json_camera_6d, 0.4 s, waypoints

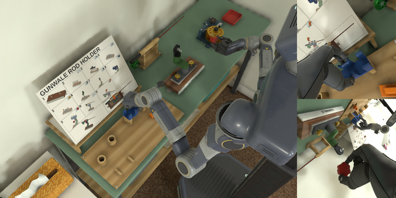R 340 -292 1451, -77 -53 36, -62 76 -19, 19, tips 15 23 124, 15 69 125, 6 45 63, -10 43 56, -22 42 51. L -67 36 1376, 0 55 83, 77 54 -35, 38, tips 15 -21 124, 23 -74 125, 6 -74 125, -10 -40 61, -21 -39 56. Base. Camera 1252, 0 -55 -83
{"right": {"position": [0.340, -0.292, 1.451], "rotation": [0.170, 0.367, 0.915, -0.620, 0.761, -0.190], "gripper": 0.019, "thumb": [0.015, 0.023, 0.124], "index": [0.015, 0.069, 0.125], "middle": [0.006, 0.045, 0.063], "ring": [-0.010, 0.043, 0.056], "little": [-0.022, 0.042, 0.051]}, "left": {"position": [-0.067, 0.036, 1.376], "rotation": [0.641, -0.640, 0.423, 0.768, 0.535, -0.353], "gripper": 0.038, "thumb": [0.015, -0.021, 0.124], "index": [0.023, -0.074, 0.125], "middle": [0.006, -0.074, 0.125], "ring": [-0.010, -0.040, 0.061], "little": [-0.021, -0.039, 0.056]}, "base": [0.000, 0.000, 0.000]}

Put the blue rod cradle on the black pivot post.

{"right": {"position": [0.340, -0.291, 1.451], "rotation": [0.169, 0.367, 0.914, -0.620, 0.761, -0.191], "gripper": 0.003, "thumb": [0.018, 0.053, 0.115], "index": [0.019, 0.041, 0.115], "middle": [0.006, 0.045, 0.063], "ring": [-0.011, 0.044, 0.056], "little": [-0.022, 0.042, 0.051]}, "left": {"position": [-0.067, 0.016, 1.347], "rotation": [0.641, -0.640, 0.423, 0.768, 0.535, -0.352], "gripper": 0.024, "thumb": [0.018, -0.051, 0.115], "index": [0.022, -0.056, 0.121], "middle": [0.005, -0.059, 0.120], "ring": [-0.010, -0.040, 0.058], "little": [-0.021, -0.040, 0.053]}, "base": [0.000, 0.000, 0.000]}
